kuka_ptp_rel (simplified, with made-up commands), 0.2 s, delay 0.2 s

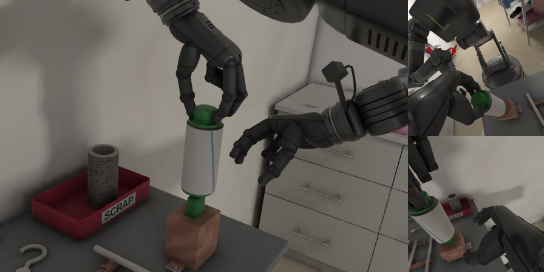R joints 68 29 -85 124 11 -86 137, 471 8 857, 35 59 -72, 86 -51 0, 69, tips 15 4 125, 24 88 125, 6 89 126, -10 40 66, -22 39 59. L joints 113 7 -122 46 -29 106 49, 517 90 958, 0 -1 -100, 96 28 0, 25, tips 15 -26 124, 24 -66 125, 6 -66 124, -9 -41 58, -21 -40 53. Torso joints 227. Base. Camera 163 641 1188, 50 -78 -38, -82 -57 10

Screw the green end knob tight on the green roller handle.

R: PTP_REL {A1 -0.34, A2 0.00, A3 -0.26, A4 -0.37, A5 -0.32, A6 0.41, A7 0.12}
R: GRIP(69.4)
L: PTP_REL {A1 1.53, A2 -3.08, A3 -2.61, A4 3.13, A5 -7.77, A6 1.25, A7 -19.30}
L: GRIP(10.5)
SET_torso({t1 2.6})
